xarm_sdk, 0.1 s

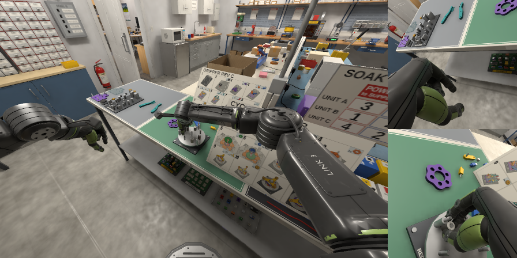R 611 61 939, 1 1 -100, 100 6 1, 7, tips 15 34 124, 24 56 126, 6 56 125, -10 42 58, -22 41 53. L 433 346 1031, 1 0 -100, -99 -13 -1, 12, tips 15 -28 125, 15 -66 126, 6 -44 74, -10 -40 66, -21 -39 60. Base. Head 0 41. Camera 107 3 1400, 75 0 -66, 0 -100 0
right.set_servo_cartesian([610.7, 61.0, 938.9, 179.6, -0.3, 93.6])
right.set_gripper_position(66)
right.move_thumb(15.0, 33.6, 124.1)
right.move_index(23.6, 56.1, 125.7)
right.move_middle(5.9, 56.1, 125.1)
right.move_ring(-9.9, 42.5, 58.3)
right.move_little(-21.9, 40.6, 52.8)
left.set_servo_cartesian([432.7, 346.1, 1031.0, -179.6, -0.2, -82.3])
left.set_gripper_position(102)
left.move_thumb(15.2, -28.2, 124.6)
left.move_index(15.0, -65.6, 125.9)
left.move_middle(6.1, -43.8, 73.9)
left.move_ring(-9.8, -40.2, 65.8)
left.move_little(-21.5, -38.9, 59.5)
base.move(0.0, 0.0, 0.0)
head.move(0.1, 41.3)

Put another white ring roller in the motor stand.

right.set_servo_cartesian([611.8, 60.7, 934.6, 179.6, -0.3, 93.6])
right.set_gripper_position(0)
right.move_thumb(15.6, 40.2, 122.4)
right.move_index(23.3, 52.9, 124.2)
right.move_middle(5.9, 53.5, 124.3)
right.move_ring(-10.0, 42.5, 57.8)
right.move_little(-21.6, 40.5, 52.9)
left.set_servo_cartesian([432.9, 346.0, 1031.1, -179.6, -0.2, -82.3])
left.set_gripper_position(100)
left.move_thumb(15.1, -27.9, 124.6)
left.move_index(14.8, -65.4, 125.8)
left.move_middle(5.9, -44.2, 73.4)
left.move_ring(-9.8, -40.2, 65.9)
left.move_little(-21.3, -39.1, 59.3)
base.move(0.0, 0.1, 0.0)
head.move(0.2, 41.3)
